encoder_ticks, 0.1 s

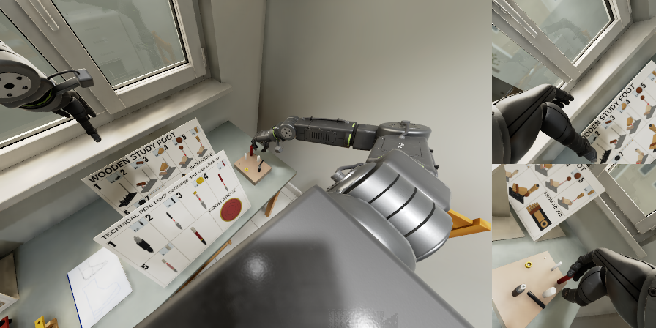R joints 7 73 -32 100 72 -30 -11, 466 -380 130, 7 -1 -100, 89 45 6, 20, tips 13 23 104, 20 55 105, 5 56 105, -8 34 56, -18 33 50. L joints 123 29 -112 101 81 -67 74, 563 75 442, 0 0 -100, -100 0 0, 81, tips 13 10 103, 18 -89 104, 3 -90 105, -11 -90 102, -24 -88 86. Torso joints 791. Base. Head -36 55. Camera 111 -44 710, 46 -34 -82, -59 -81 0
2127,2879,1687,3189,2873,1711,1922,20,13,23,104,20,55,105,5,56,105,-8,34,56,-18,33,50,3443,2381,773,3195,2970,1285,2891,81,13,10,103,18,-89,104,3,-90,105,-11,-90,102,-24,-88,86,791,0,0,2048,1637,2677

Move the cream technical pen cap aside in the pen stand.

2127,2842,1673,3150,2869,1725,1889,20,13,23,104,20,55,105,5,56,105,-8,34,55,-18,33,50,3443,2381,773,3195,2970,1285,2891,81,13,10,103,18,-89,104,3,-90,105,-11,-90,102,-24,-88,86,791,0,0,2048,1637,2677
